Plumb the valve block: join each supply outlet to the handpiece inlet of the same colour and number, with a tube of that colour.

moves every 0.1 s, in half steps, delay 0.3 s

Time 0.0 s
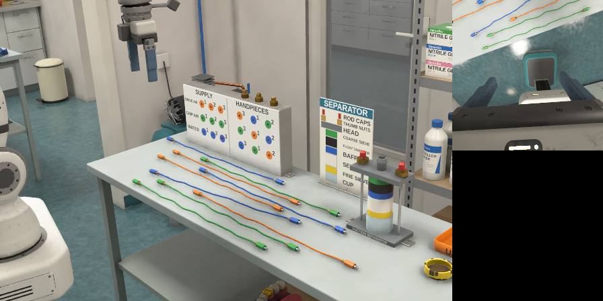C522 R448594595501600500545500411110e385519529

hold
B503500500
B511500500
B521500500
B531500500
B539500500
B545500500
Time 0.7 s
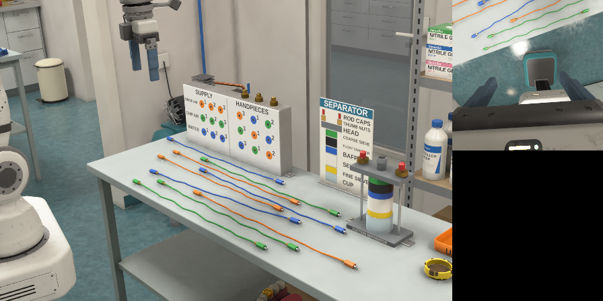C522 R450594596501600500545500411110e386519529

B548500500
B549500501
B547500501
B541500501
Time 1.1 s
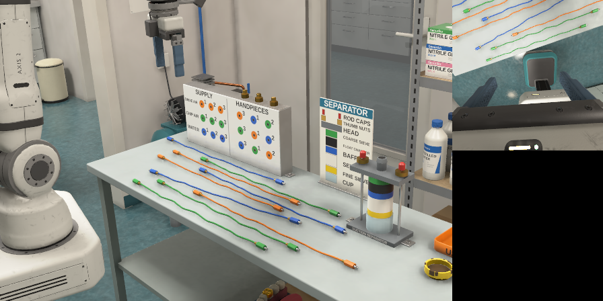C522 R464594603501600500545500411110e400519536

B533500501
B524500501
B513500501
hold
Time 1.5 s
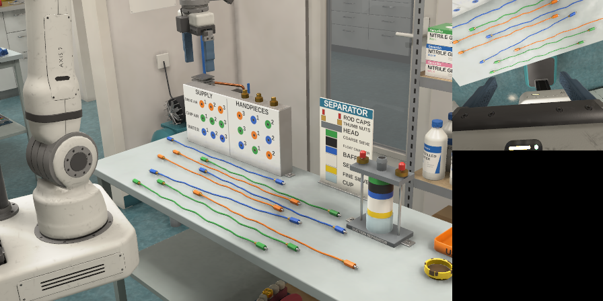C522 R481594612500600500545500411110e416519545

hold
hold
hold
hold
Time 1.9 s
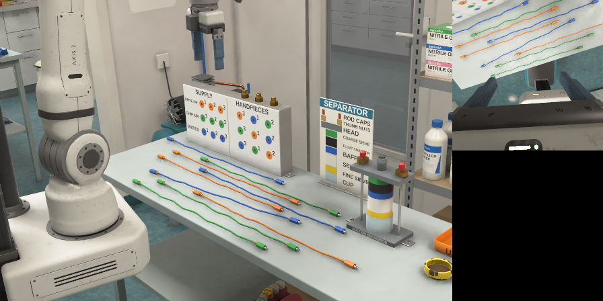C522 R485594614501600500545500411110e422519547

hold
B500500500
R500506500e500506500
R500516500e500516500
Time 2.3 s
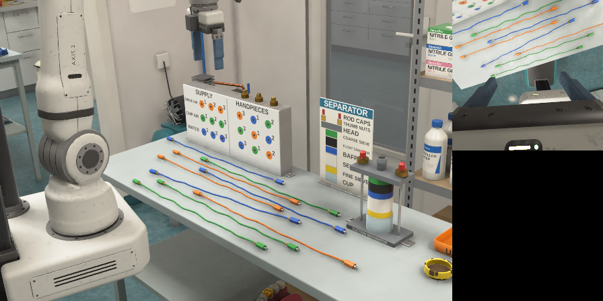C522 R485594614501600500545500411110e422519547

R500528500e500530500
R500538500e500540500
R500548500e500546500
R500554500e502546501
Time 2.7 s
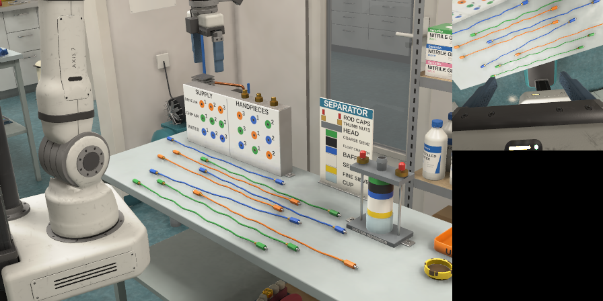C522 R485596614501600500545500411110e422521547

R500552500e502544501
R500546500e500544500
R500546500e500544500
R500544500e500544500
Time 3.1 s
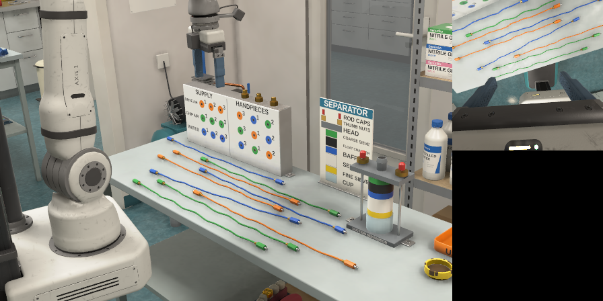C522 R485606614501600500545500411110e422529548

R500544500e500544500
R500540500e500544500
R500542500e500544500
R500542500e500544500
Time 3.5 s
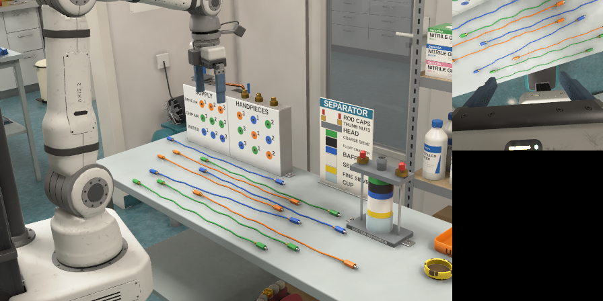C522 R485616614501600500545500411110e422538548

R500544500e500544500
R500544500e500544500
R500542500e500544500
R500542500e500544500
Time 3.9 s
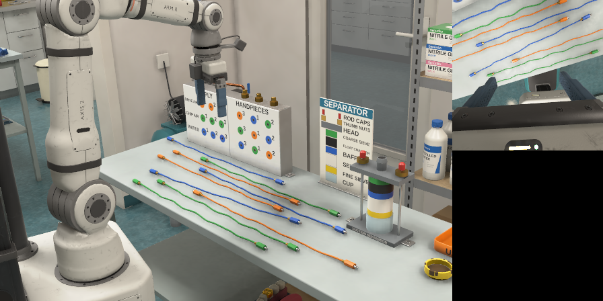C522 R485625614501600500545500411110e422547548

R500542500e500544500
R500544500e500544500
R500546500e500544500
R500544500e500544500
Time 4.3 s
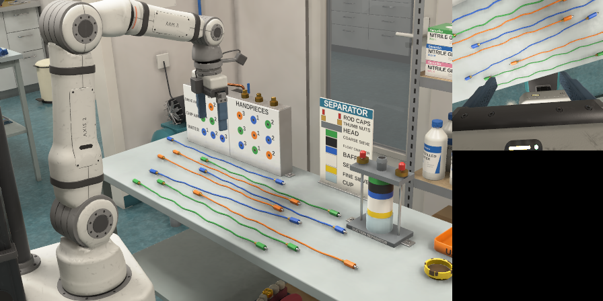C522 R485633614501600500545500411110e422556548

R500544500e500544500
R500542500e500544500
R500538500e498544499
R500528500e497544496
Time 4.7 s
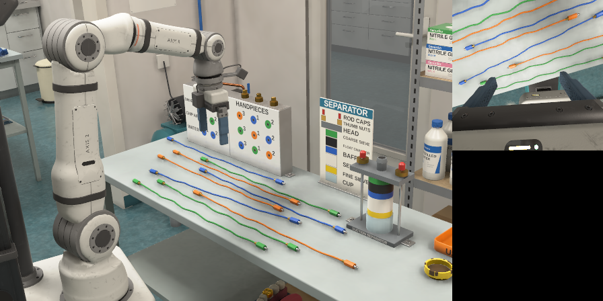C522 R485643614501600500545500411110e422565548

R500518500e499530497
hold
hold
R498502504500498500460
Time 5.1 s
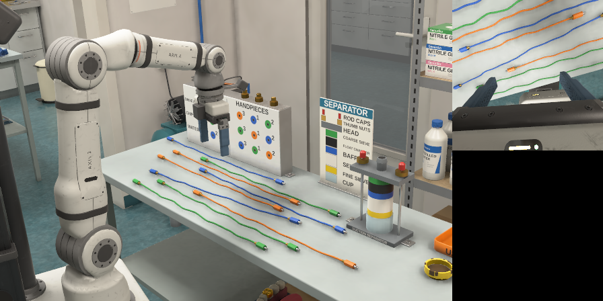C522 R485650614501600500545500411110e422574548

R492502521501492498460
R483500545502484496460
R472502575504472493460
R463504598507462490460
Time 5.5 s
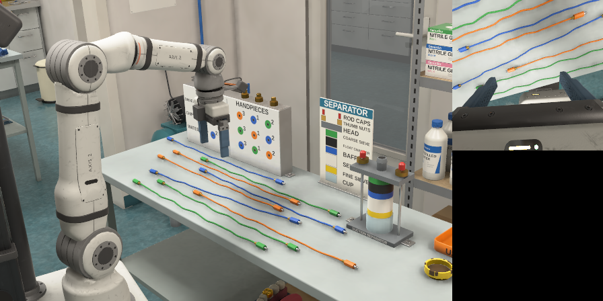C522 R484650614501600500546500411109e422575548

R460514610510452489460
R457520610512444490460
R458528609513440491460
R458530609516438490460
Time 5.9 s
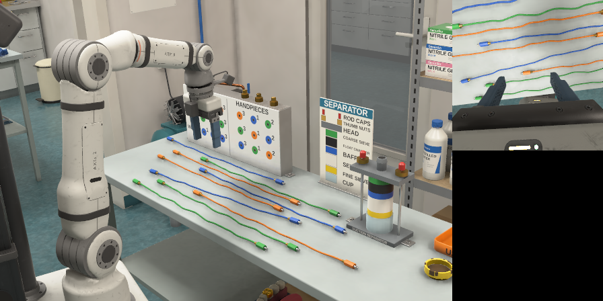C522 R479650630506600504564499423073e423576552

R458530609520438492500
R458532609519436494500
R459532607520436496500
R458532604519438498500
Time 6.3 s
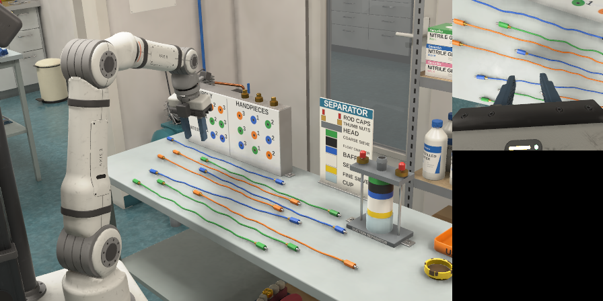C522 R470656652509598516590499456037e426578561

R458530604520438501500
R458530604519438503500
R460532605518438504500
R461532599520438505500
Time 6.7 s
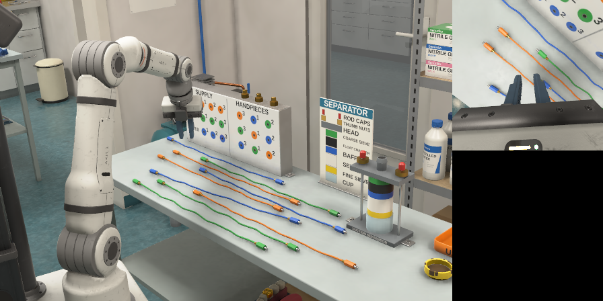C522 R462662674501595530600500498020e428581572

R469540576519438507500
R481546548518442509500
R491542522514454509500
R496532507508468506500
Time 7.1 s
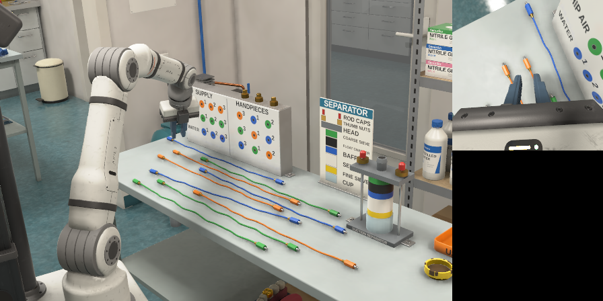C522 R453668694483591538591500540020e432588587

R501516498505484503500
R501506498
hold
hold
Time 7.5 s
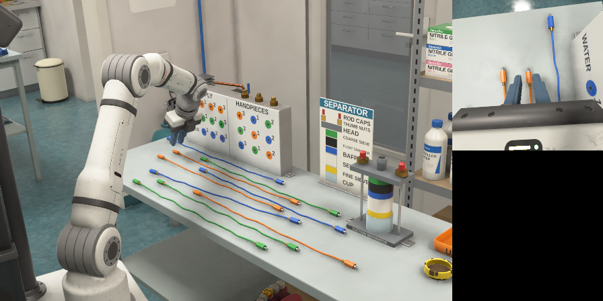C522 R451676699468587537576500565020e437594596

R498512504
R499524506497502501500
R499532506
R501528503500502500500
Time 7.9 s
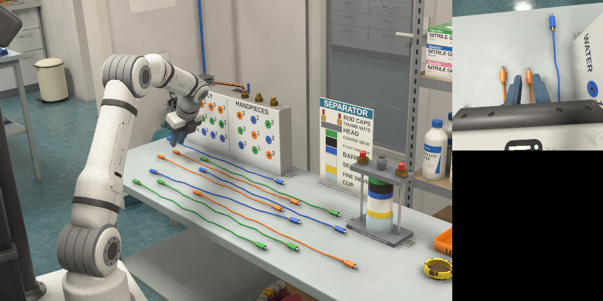C522 R451677699467586538575499566020e438594596

R500524500
R500520500
hold
hold
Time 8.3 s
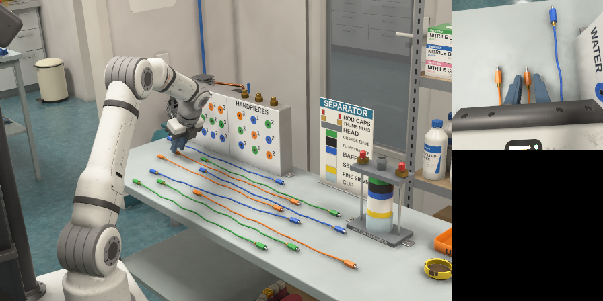C522 R451682700468587538576500565020e438596598

R499500497
R500500500500500500480
R500500500
hold
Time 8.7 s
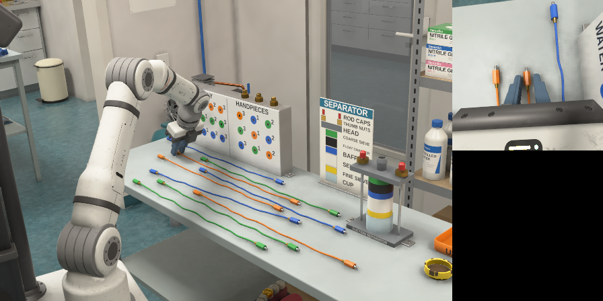C522 R451684700468587538576500565020e439597599

hold
hold
hold
hold
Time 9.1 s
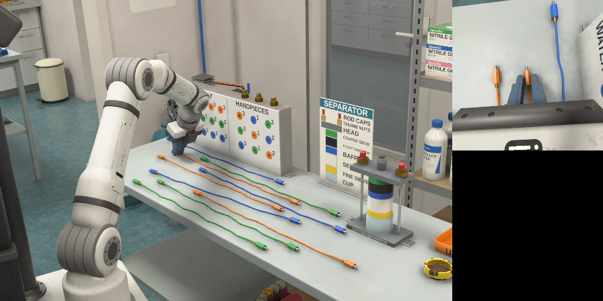C522 R451685700468587538576500565012e439597599

hold
R497482501
R492464507
R474458530
R456470554
R442486569
R440498569
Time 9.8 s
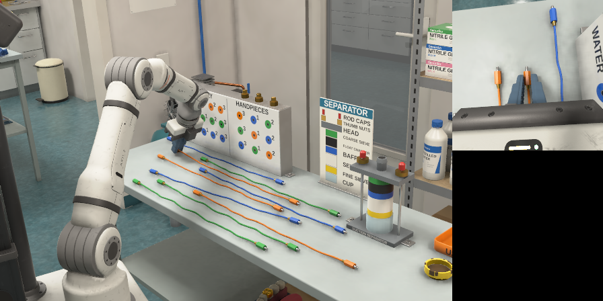C522 R451681700468587538576500565012e438596598

R450512556
R465524541
R483530521
R492530507
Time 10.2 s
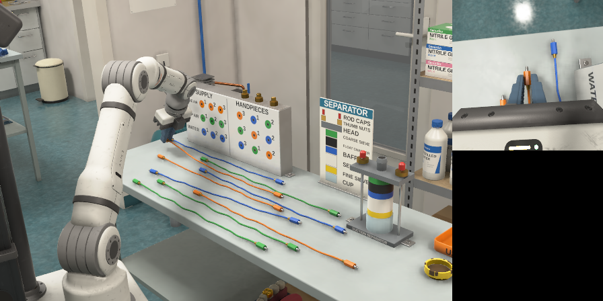C522 R440677712468587538576500565012e434601605

R499520502
R500508500
hold
hold
